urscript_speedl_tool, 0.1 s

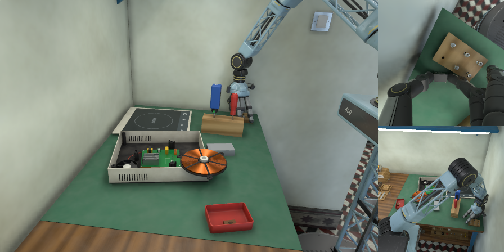R 270 533 1303, 0 100 0, 35 0 -94, 30, tips 0 -28 176, 30 110 169, 0 24 177, -30 110 169. Base. Camera 557, 2 43 90, 100 -4 0

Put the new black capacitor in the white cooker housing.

speedl(in_tool([-0.007, -0.004, -0.013, 0.00, 0.00, 0.00]), a=5)
rq_move(231)
set_thumb([0.000, 0.000, 0.000])
set_index([0.000, 0.000, 0.000])
set_middle([0.000, 0.000, 0.000])
set_ring([0.000, 0.000, 0.000])
set_base([0.000, 0.000, 0.00])
